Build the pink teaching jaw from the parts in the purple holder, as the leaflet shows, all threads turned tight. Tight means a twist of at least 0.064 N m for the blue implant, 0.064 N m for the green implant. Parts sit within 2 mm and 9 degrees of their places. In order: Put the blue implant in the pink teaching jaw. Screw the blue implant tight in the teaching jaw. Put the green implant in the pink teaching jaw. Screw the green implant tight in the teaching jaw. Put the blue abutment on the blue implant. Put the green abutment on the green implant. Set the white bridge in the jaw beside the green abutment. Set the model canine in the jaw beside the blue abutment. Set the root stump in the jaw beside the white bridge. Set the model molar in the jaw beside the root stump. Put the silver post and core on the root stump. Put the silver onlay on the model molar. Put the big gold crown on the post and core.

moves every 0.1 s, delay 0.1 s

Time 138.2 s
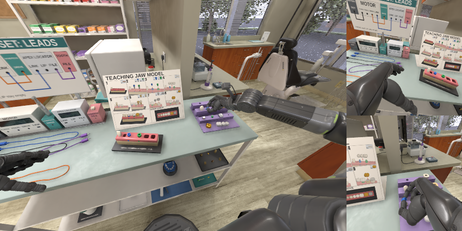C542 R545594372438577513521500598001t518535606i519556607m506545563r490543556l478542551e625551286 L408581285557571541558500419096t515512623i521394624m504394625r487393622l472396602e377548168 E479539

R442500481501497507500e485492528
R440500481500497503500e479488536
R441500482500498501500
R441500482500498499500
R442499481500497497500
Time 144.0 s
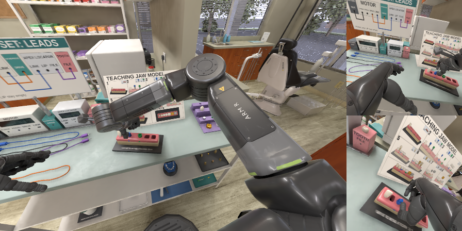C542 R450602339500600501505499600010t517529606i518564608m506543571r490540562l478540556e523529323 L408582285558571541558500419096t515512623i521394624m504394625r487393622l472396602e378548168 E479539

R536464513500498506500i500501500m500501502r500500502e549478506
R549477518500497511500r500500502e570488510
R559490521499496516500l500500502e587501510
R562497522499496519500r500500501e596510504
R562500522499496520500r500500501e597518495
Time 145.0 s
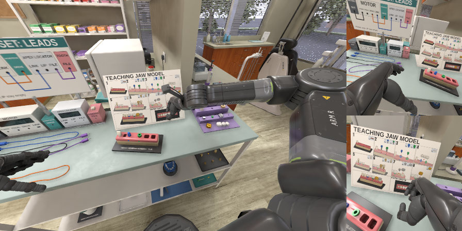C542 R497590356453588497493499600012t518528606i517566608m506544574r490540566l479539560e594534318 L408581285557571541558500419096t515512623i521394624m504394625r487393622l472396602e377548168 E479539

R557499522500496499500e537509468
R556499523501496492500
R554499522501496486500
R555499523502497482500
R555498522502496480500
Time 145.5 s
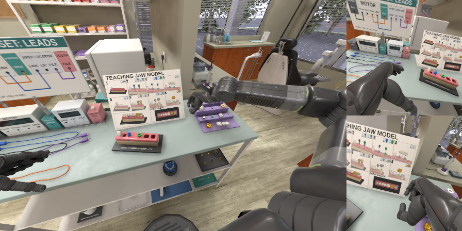C542 R525590367460592495487500599012t518528606i517566608m506544574r490540566l479539560e613540303 L408581285557571541558500419096t515512623i521394624m504394625r487393622l472396602e377548168 E479539

R554500521503496479500
R552501521503496480500e504497494
R548505519503497482500
R539508516502497486500
R531513512501498490500
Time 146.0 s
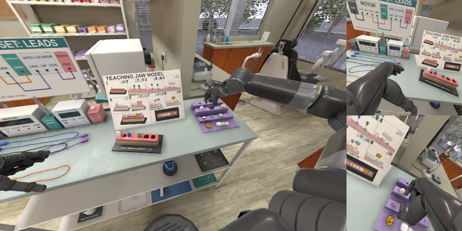C542 R551591377491600499481500598012t518528606i517566608m506544574r490540566l479539560e616540299 L408581285557571541558500419096t515512623i521394624m504394625r487393622l472396602e377548168 E479539

R523516510501498493500
R519520508501499496500
R515524506501499497500
R512526505
R508527503
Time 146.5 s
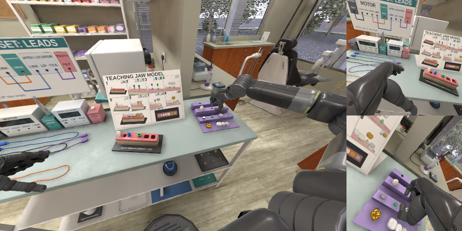C542 R561601381500600499479500598012t518528606i517566608m506544574r490540566l479539560e618543298 L408581285557571541558500419096t515512623i521394624m504394625r487393622l472396602e377548168 E479539

R505528502
R502527501
R500523501
R500514501
hold
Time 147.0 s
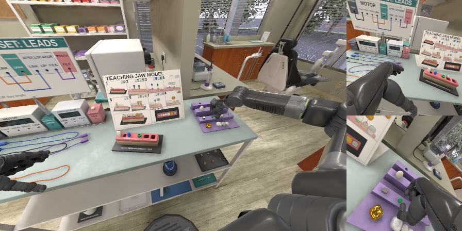C542 R563613382500600500479500598012t518528606i517566608m506544574r490540566l479539560e617545299 L408581285557571541558500419096t515512623i521394624m504394625r487393622l472396602e377548168 E479539

hold
hold
hold
R499500500
R498500500
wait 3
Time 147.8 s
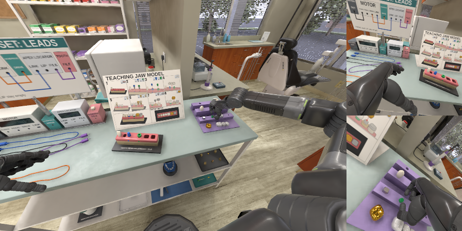C542 R563614382500600500479500598012t518528606i517566608m506544574r490540566l479539560e617546299 L408581285557571541558500419096t515512623i521394624m504394625r487393622l472396602e377548168 E479539

R499504500
R500509500
R500512500
R500510501
R499506500
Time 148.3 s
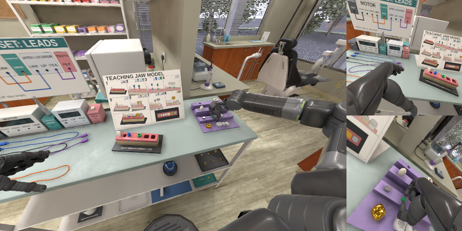C542 R563617382500600500479500598012t518528606i517566608m506544574r490540566l479539560e617546300 L408581285557571541558500419096t515512623i521394624m504394625r487393622l472396602e377548168 E479539

hold
hold
R500501500i500501501
Rt500505500i500496501
hold
Ri500495500
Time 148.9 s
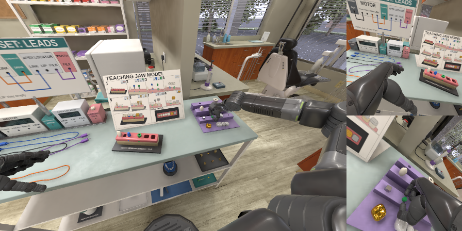C542 R563618382500600500479500598010t518530607i518564608m506544574r490540566l479539560e616546300 L408581285557571541558500419096t515512623i521394624m504394625r487393622l472396602e377548168 E479539

Ri501495500
Rt500501500i501495500
Rt500502500
Rt500498500i499500500
Rt500501499i500499499m500500499r500500499l500500499
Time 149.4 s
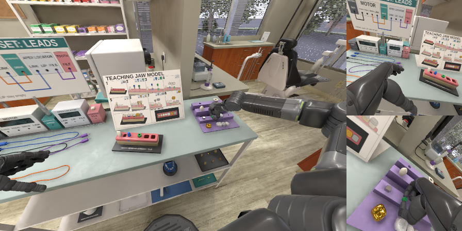C542 R563618382500600500479500598003t518533607i519558608m506544574r490540566l479539560e616546300 L408581285557571541558500419096t515512623i521394624m504394625r487393622l472396602e377548168 E479539

Rt500503498i500496498m500500497r500500497l500500497
Rt501505498i501495498l501500497
Rm500500497r500500497
Rt501505498i501494498m500500497r500500497l501501497
Rt500505498m500500497
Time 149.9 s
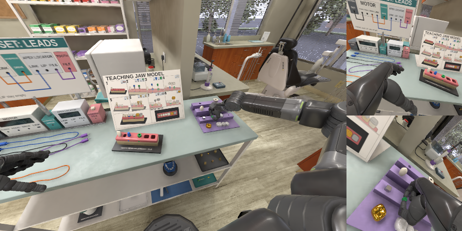C542 R563618382500600500479500598003t518534606i519558607m506544570r490540563l479539557e616546300 L408581285557571541558500419096t515512623i521394624m504394625r487393622l472396602e377548168 E479539

Rm500500497r500500497
Rm500500497r500500497l500500498
R500499500m500500497l500500498
R500489500m500500497r500501497l500500498
R499477500
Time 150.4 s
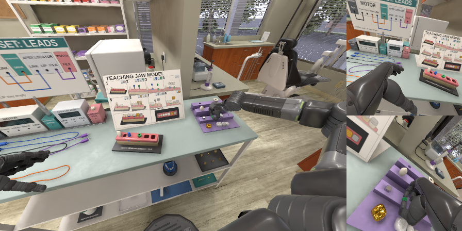C542 R563618382500600500479500598002t518534606i518558607m507544566r491540559l479540553e616546300 L408581285557571541558500419096t515512623i521394624m504394625r487393622l472396602e377548168 E479539

R495463498i501494497m500501498l500501499
R489457495500500501500r499501499l500501499
R478456491499501504500
R467460487498502508500
R457471482497503513500r500501499l500501499
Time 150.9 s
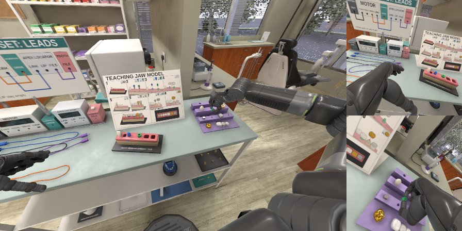C542 R557600379496600499480500598003t518534606i518558608m507545563r490542557l479541552e618544298 L408581285557571541558500419096t515512623i521394624m504394625r487393622l472396602e377548168 E479539

R453484480497504517500
R451494478496504519500e497497503
R451498478496504520500
R451500478497504520500
R451501478497504520500
